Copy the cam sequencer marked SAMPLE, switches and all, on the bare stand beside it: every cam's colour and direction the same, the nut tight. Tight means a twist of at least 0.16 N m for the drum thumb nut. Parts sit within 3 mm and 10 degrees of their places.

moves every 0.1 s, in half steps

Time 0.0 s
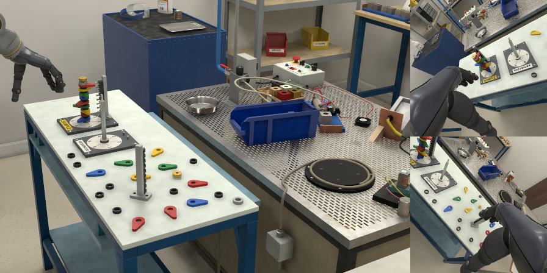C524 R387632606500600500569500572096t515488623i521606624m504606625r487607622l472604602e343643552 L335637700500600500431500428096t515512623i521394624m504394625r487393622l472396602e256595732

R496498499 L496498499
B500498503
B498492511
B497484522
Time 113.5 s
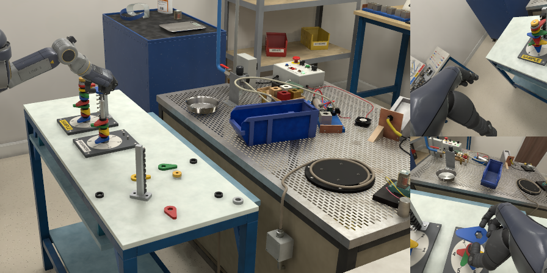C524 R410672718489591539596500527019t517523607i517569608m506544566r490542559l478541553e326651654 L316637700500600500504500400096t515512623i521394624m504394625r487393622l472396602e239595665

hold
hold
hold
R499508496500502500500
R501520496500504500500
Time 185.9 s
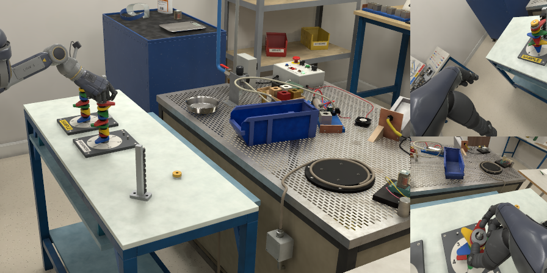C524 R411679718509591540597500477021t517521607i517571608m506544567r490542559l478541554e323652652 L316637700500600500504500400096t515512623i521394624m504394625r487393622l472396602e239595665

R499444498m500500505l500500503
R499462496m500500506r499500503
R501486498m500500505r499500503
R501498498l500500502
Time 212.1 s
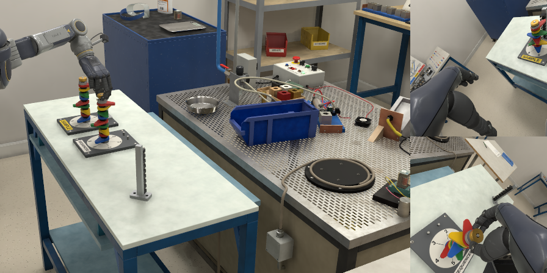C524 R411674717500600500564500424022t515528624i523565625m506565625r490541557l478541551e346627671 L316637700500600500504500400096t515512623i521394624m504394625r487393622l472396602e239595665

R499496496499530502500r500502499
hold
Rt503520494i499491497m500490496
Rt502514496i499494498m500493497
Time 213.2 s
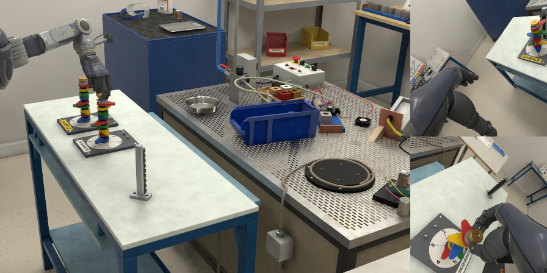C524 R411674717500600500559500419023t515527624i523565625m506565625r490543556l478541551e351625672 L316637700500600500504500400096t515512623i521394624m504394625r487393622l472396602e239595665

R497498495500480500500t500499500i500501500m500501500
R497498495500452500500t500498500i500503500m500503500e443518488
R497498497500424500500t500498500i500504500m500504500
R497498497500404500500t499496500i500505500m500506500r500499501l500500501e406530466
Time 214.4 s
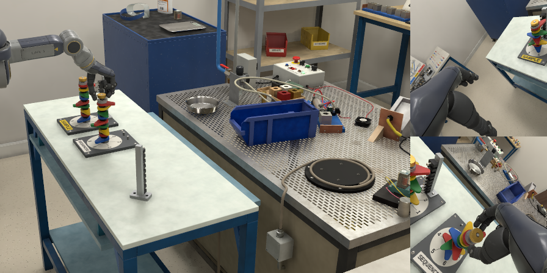C524 R410674716499600499566501575036t515521625i524573625m506572625r490540565l478540558e324626664 L316637700500600500504500400096t515512623i521394624m504394625r487393622l472396602e239595665

R499500496502410501500l501500501
R501498498502404501500
R500498500500398500500
R499498498500392500500l500499501e602498528
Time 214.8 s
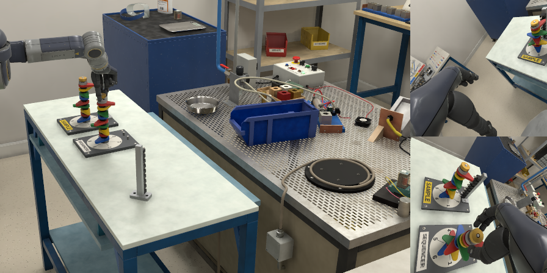C524 R411674717501600499498501600036t515521625i524573625m506572625r490540566l479540559e339625670 L316637700500600500504500400096t515512623i521394624m504394625r487393622l472396602e239595665

R499498498499390502500
R499498498501392502500e606494515
R497500495499392502500
R497498495499392502500t500506500i500496500m500495500
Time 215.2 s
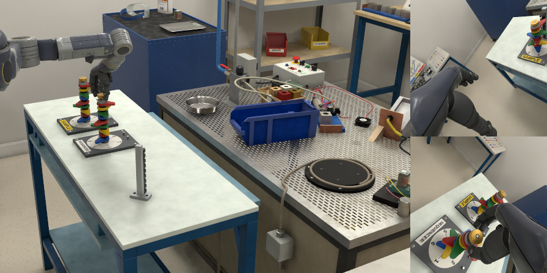C524 R411674717501600500426500567036t515521625i524573625m506572625r490540566l479539560e361624673 L316637700500600500504500400096t515512623i521394624m504394625r487393622l472396602e239596665

R497498495499392502500e600498490
R497500495500414500500i500496500m500495500
R499498496t500500499i500496500m500495500
R497498495500500500500t500499500i500496500m500495500
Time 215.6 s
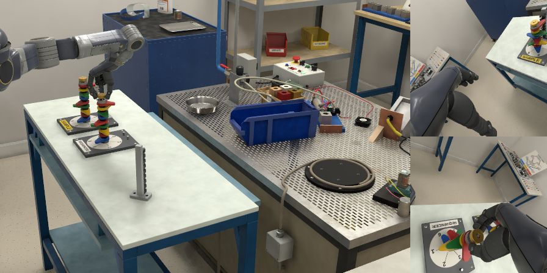C524 R411674717500600500403500526027t515526624i524567625m506567626r490540566l479539560e375624672 L316637700500600500504500400096t515512623i521394624m504394625r487393622l472396602e239595665

R497498497500516500500i500496500m500499500
R497498497500538500500i500496500m500500499
R499498498500572500500i500496500e444498509
R499498498500594500500t500505499i500499500m500497499
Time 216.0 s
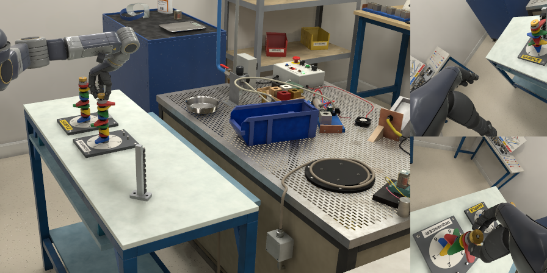C524 R411674717500600500421500561026t515524625i524564626m506567625r490540566l479539560e368624673 L316637700500600500504500400096t515512623i521394624m504394625r487393622l472396602e239595665

R499498496500602500500t501513497i499495498m500493498r500500498l500501498
R499498498500602500500t502521494i498491497m499489496r500500497l501500497e404498496
R499500498498602499500t503522493i498489496m499487495
R499498496498602499500m499487495r500500497l501501497e403504482
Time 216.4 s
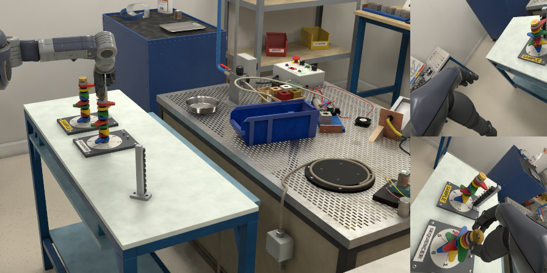C524 R411674717499600500486500599022t515528624i524564625m506566625r491540563l479539557e348624672 L316637700500600500504500400096t515512623i521394624m504394625r487393622l472396602e239595665

R499498496499602498500r500500497l501500497e401502475
R499498496499600498500
R500498494501596498500t502520494r500500497l500500498e424506469
R500498494501590498500e440498471
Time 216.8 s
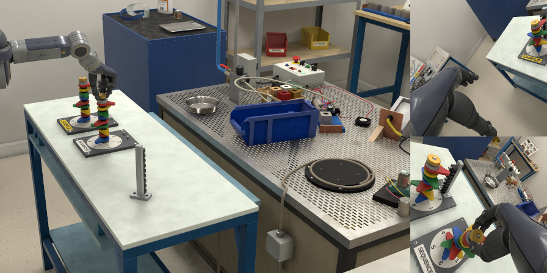C524 R411674717499600501557500582021t515529624i524565625m505566625r491540560l479539554e328625666 L316637700500600500504500400096t515512623i521394624m504394625r487393622l472396602e239595665

R499498496498584499500i498488496m500487495r499501497l500500498
R499498496498580499500
R499498496498580499500l500501498
R499498496498582499500
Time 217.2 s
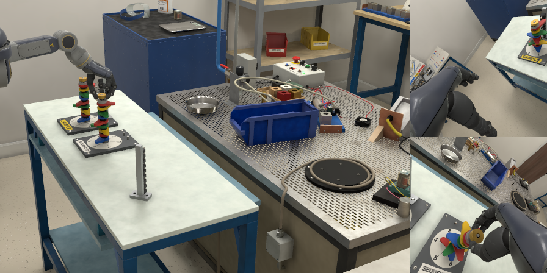C524 R411674717499600501594500535021t515529624i524565625m506566625r490541557l479540552e322628662 L316637700500600500504500400096t515512623i521394624m504394625r487393622l472396602e239595665

R499498496498584499500t501519494r500501499e521520508
R500498494498592499500
R500498494498600501500r500501499l500501499
R500498494498602501500e584480540
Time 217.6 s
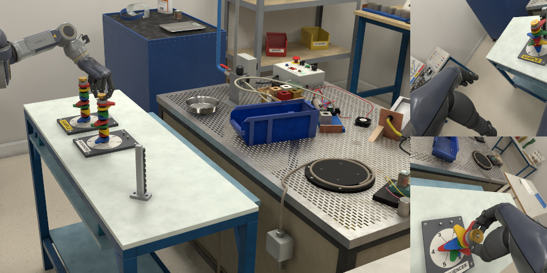C524 R411674717500600500594500466021t515528624i524564625m506565625r490542556l478541551e330631666 L316637700500600500504500400096t515512623i521394624m504394625r487393622l472396602e239595665

R498498493498602501500e600460542
R497498495499598502500i498489497r500502499
R497498495499590502500
R498496493500564500500
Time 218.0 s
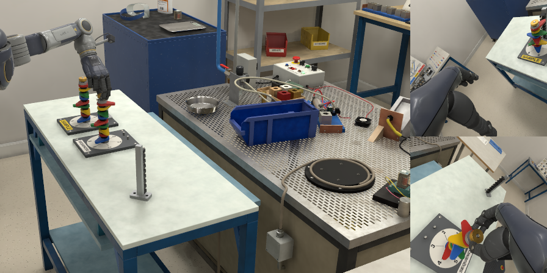C524 R411674717500600500551500414021t515528624i524564625m506565625r490543556l478542551e353623673 L316637700500600500504500400096t515512623i521394624m504394625r487393622l472396602e239595665

R498496493500528500500
hold
hold
Rt501520494i498491497m500489496
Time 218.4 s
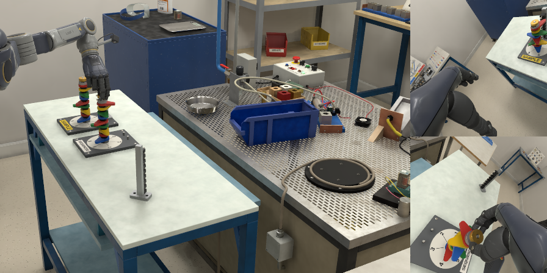C524 R411674717501600500545500411021t515528624i524563625m506564625r490543555l478542551e358622673 L316637700500600500504500400096t515512623i521394624m504394625r487393622l472396602e239595665

R495498495499504502500t500510498i499496499m500495498
R495498495499502502500t500499500i500501500m500501500
R495498495502480501500t500498500i500502500m500502500
R495500495502454501500t500498500i500503500m500503500e429514495
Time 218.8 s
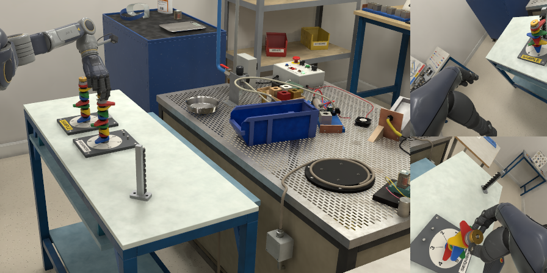C524 R411674717500600500553501415026t515525624i524565625m506566625r490543555l478542551e356623673 L316637700500600500504500400096t515512623i521394624m504394625r487393622l472396602e239595665

R495498496500426500500t500497500i500504500m500504500
R497498497500406500500t500495500i500507500m500506500r500498502l500499502e390528472
R499498498501398498500t500497500i499506500r500499504l500499503
R499498498501398498500r500498507l501498506e413518464
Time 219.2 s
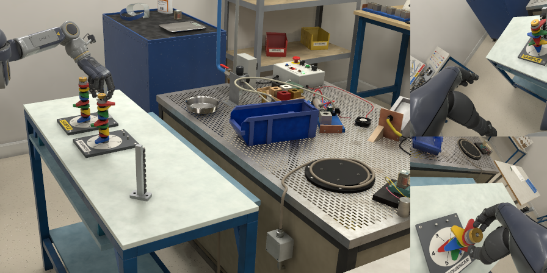C524 R410674716499600500595501467036t515521624i524572625m506572625r490542558l478540553e334628668 L316637700500600500504500400096t515512623i521394624m504394625r487393622l472396602e239595665

R501496498501402498500l500500504
R501496498501406498500r500500504l500500502e449490476
R501498498501412496500r500500502l500500502
R501498498501418498500r500500502
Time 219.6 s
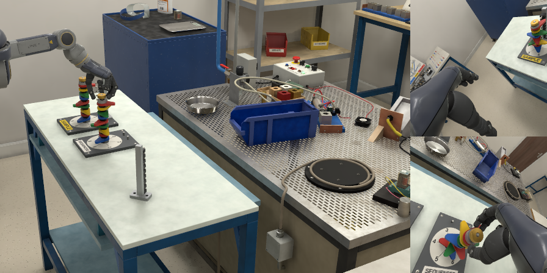C524 R410674717499600500594501535037t515521624i523573625m506572625r490541563l478540557e322626663 L316637700500600500504500400096t515512623i521394624m504394625r487393622l472396602e239595665

R501498496501420498500
R501498496501422498500m501500500r500500502l500500502
R501498496501422498500r500499501
R501498498500416500500r500499501
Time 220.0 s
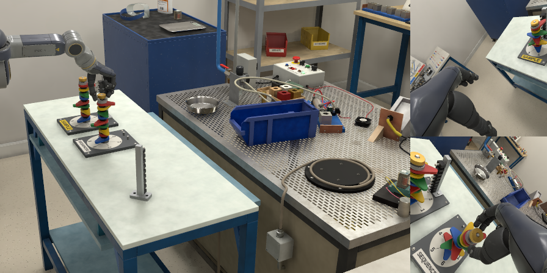C524 R411674716500600499558500581037t515521624i523573625m507572625r490541565l478540559e325619665 L316637700500600500504500400096t515512623i521394624m504394625r487393622l472396602e239595665

R499500498500408500500r500499501l501499501
R499500498500402500500
R501498498500400500500e592494529
R501498498501398502500
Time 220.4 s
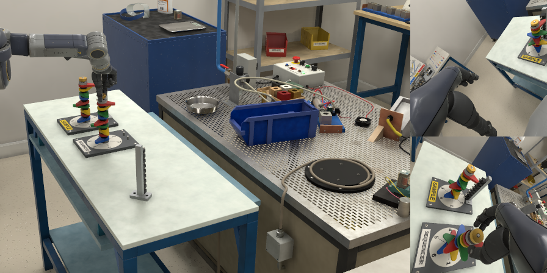C524 R411674717501600500489500599037t515521624i523573625m507572625r490540566l479539560e341618671 L316637700500600500504500400096t515512623i521394624m504394625r487393622l472396602e239595665

R499498498501398502500
R499500496499398502500e599506509
R497498495498398501500
R497498495500398500500t500505500i500496500m500495500
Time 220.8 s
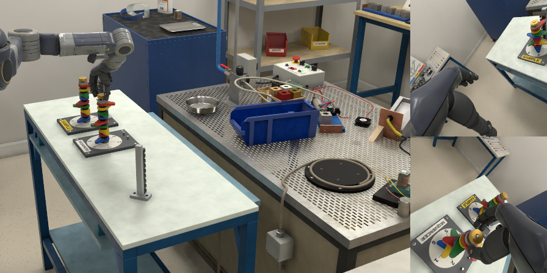C524 R411674717501600500423500564037t515521624i523573625m507572625r490540566l479539560e362619674 L316637700500600500504500400096t515512623i521394624m504394625r487393622l472396602e239595665

R497500495500398500500e590510489
R497500495499422502500t500505500i500496500m500495500
Rt500505500i500496500m500495500
R497498495500502500500t500499500i500496500m500495500
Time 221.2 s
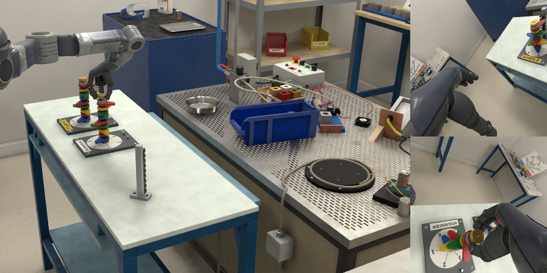C524 R411674716500600500403500525026t515526625i523567625m507567626r490540566l479539560e376620672 L316637700500600500504500400096t515512623i521394624m504394625r487393622l472396602e239595665

R497496497500520500500i500496500m499500500
R497498497500542500500i500495500
R499498498501574498500i500495500m500501499e437494510
R499498498501596498500t500507499i500498499m500496499r500500499
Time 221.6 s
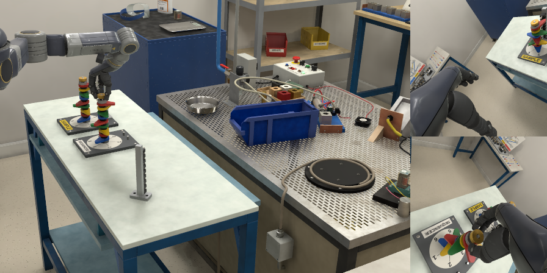C524 R411674717500600500422500562026t515524624i524564626m506567625r490540566l479539560e367620673 L316637700500600500504500400096t515512623i521394624m504394625r487393622l472396602e239595665

R499498498500602500500t501515497i499495498m500491498r500500497l500500498e414490503
R499498498500602500500t502523493i498491496m499488496l501500497
R499498498498602499500t502522493i498490497m499488496r500500497e401488489
R499498498498602499500t502522493i498489497m500487495r500500497l501501497
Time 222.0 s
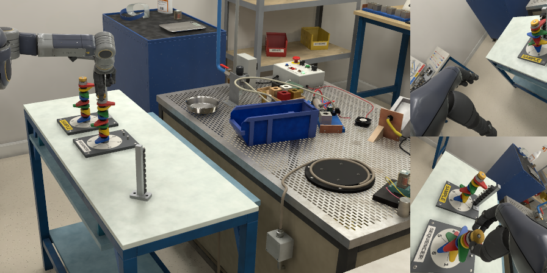C524 R410674717499600500488500599021t515528624i524564625m505566626r490540563l479539557e347617673 L316637700500600500504500400096t515512623i521394624m504394625r487393622l472396602e239595665

R501498496501602498500r500500497e403500475
R501498496501598498500r500500497l500500498
R502496494499590498500r500500497l500500498e427500470
R502498494498584499500
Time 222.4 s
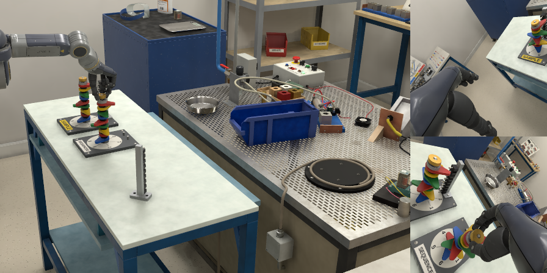C524 R410674717499600500556500583022t515529624i524564625m507566626r491540559l479539554e328617667 L316636700500600500504500400096t515512623i521394624m504394625r487393622l472396602e239595665

R502498494499580498500m499486494r500501497l500501498e458508478
R500498494499576498500
R500498494498574499500
R500498494498576499500i498488496r499501499l500501499
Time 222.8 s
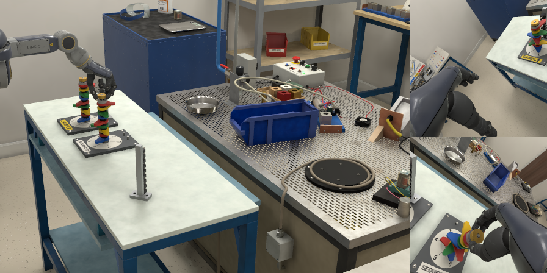C524 R411674717500600501592500539022t516529624i524564626m506566626r491541557l479540553e321621663 L316637700500600500504500400096t515512623i521394624m504394625r487393622l472396602e239595665

R500498494498578499500e514528504
R500498494498586501500
R500498494498596501500t500520493r500501499l500501499e559510529
R498498491498602501500
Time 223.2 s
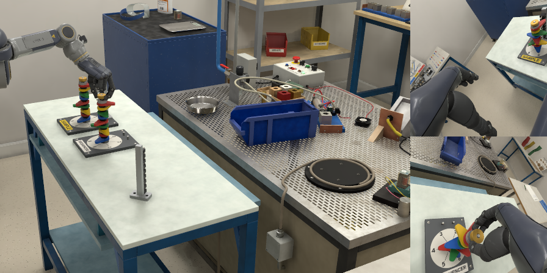C524 R411674717500600501596500474021t516528624i524564625m506566625r490542556l478542551e327626665 L316637700500600500504500400096t515512623i521394624m504394625r487393622l472396602e239595665

R498498491498604501500
R498498493498600501500
R496498493499594502500e623470530
R496496493499578502500
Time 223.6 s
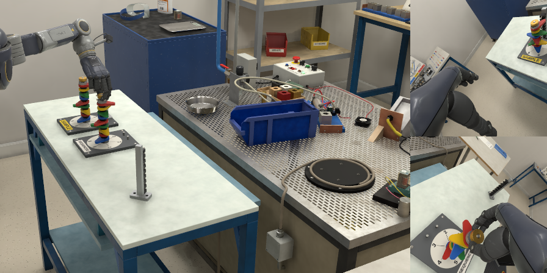C524 R411675717501600501555500416021t516528624i524563625m506565625r490542556l478542551e349623672 L316637700500600500504500400096t515512623i521394624m504394625r487393622l472396602e239595665

R496496493499542502500
R494496492499514502500
R493496494499502502500t500522493i498492497r500501500
R493496494
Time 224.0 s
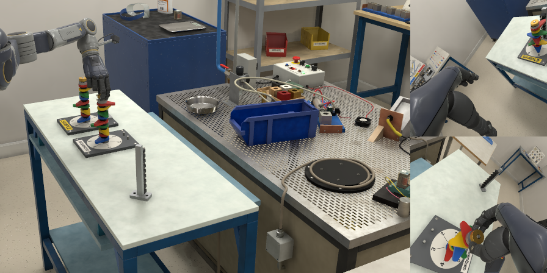C524 R411675717501600500544500410021t516527624i524563625m506565625r490542556l478542551e358621673 L316637700500600500504500400096t515512623i521394624m504394625r487393622l472396602e239595665

hold
R493496494499500502500t500515496i499494498m500492497
R493496494499504502500t500503499i500498499m500498499
R493496494499498502500t500499500i500501500m500501500
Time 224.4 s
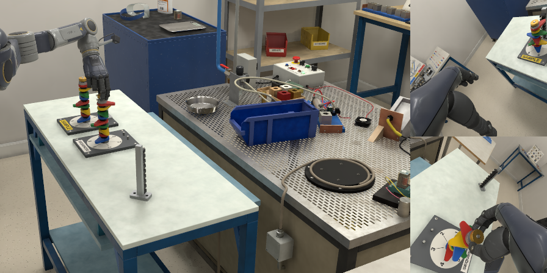C524 R411674717500600500543500410023t516526624i524564625m506566625r490543556l478542551e359621673 L316637700500600500504500400096t515512623i521394624m504394625r487393622l472396602e239595665

R493496494499474502500t500498500i500502500m500502500
R493498494500446500500t500497500i500503500m500503500e419514492
R495498495500420500500t500495500i500506500m500505500r500499501l500500501e393522481
R497498495498402499500t499496500i499507500m500505500r500498503l501498503
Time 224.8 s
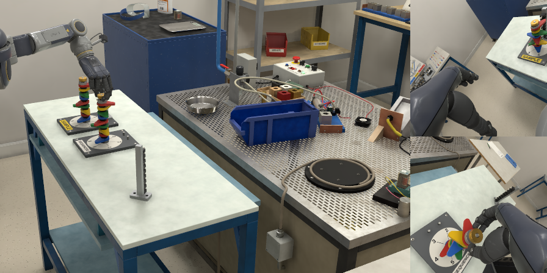C524 R411674717499600501578501438032t516522624i524569625m506570625r490542557l478542552e344623671 L316637700500600500504500400096t515512623i521394624m504394625r487393622l472396602e239595665

R499498498499396498500i499506500r500498506l500499503e396520463
R499498498501396498500i500503500r500499506l501498505
R499498496501400498500r500499503l500499503
R502498494499406498500t500504500i500498500m500496500r500500505l501499505e456480480
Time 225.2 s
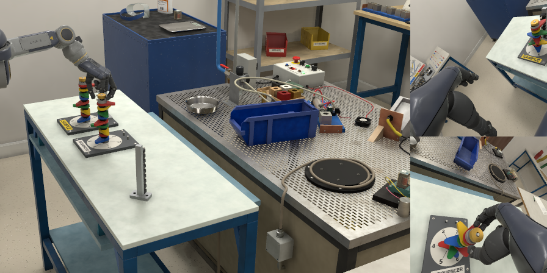C524 R410674717499600500600501508037t515521624i524573625m506572625r490540563l479540556e325625664 L316637699500600500504500400096t515512623i521394624m504394625r487393622l472396602e239595665

R501498496499416498500t500505500i500496500m500495500
R501498496501424498500m500495500
R501498496501434498500t500504500i500496500m500495500l500500501e505452505
R501498498501462498500t500503500i500496500m500499500
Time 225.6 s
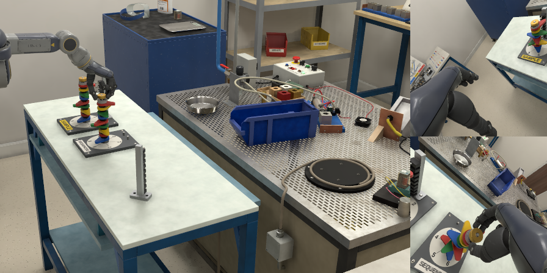C524 R411674716500600500582500557027t515526624i524569625m506567626r490540566l479539560e322616663 L316637700500600500504500400096t515512623i521394624m504394625r487393622l472396602e239595665

R499498498501492498500t500503500i500496500
R499498498500512500500t500499500i500496500
R499498498500524500500t500504499i499499500m500496499r500500499
R499498498500544500500t501513496i499494498m500492497r500500497l500500498
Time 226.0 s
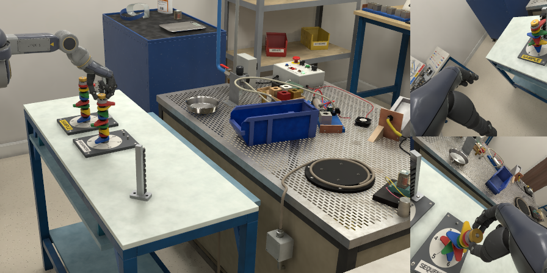C524 R411674717500600500589500547025t515527624i524567626m506567626r490541566l479539560e322617663 L316637700500600500504500400096t515512623i521394624m504394625r487393622l472396602e239595665

R499500496500564500500t502520494i498492497m500489496
R499498496500576500500t502515496i499493498m500491497r500500497l501500497
R499498498500586500500t502516496i499492498m499491497r500500497
R499498498500594500500t502518494i498490497m499489496l501501497
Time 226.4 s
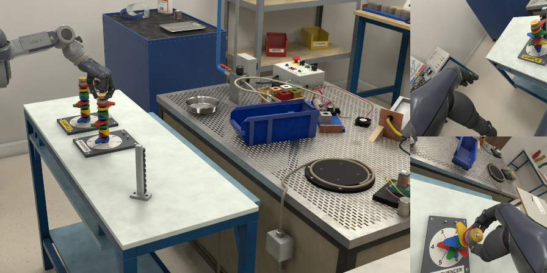C524 R410674717500600500599500489022t516529624i524567625m506566625r490540562l479539556e325626664 L316637700500600500504500400096t515512623i521394624m504394625r487393622l472396602e239595665

R501498496500602500500t502520494r500500497
R501500496500606500500i498489497r500500497l500500498e603480541
R499498496502600501500l500500498
R499498496502592501500i499490497r500501497l500500498
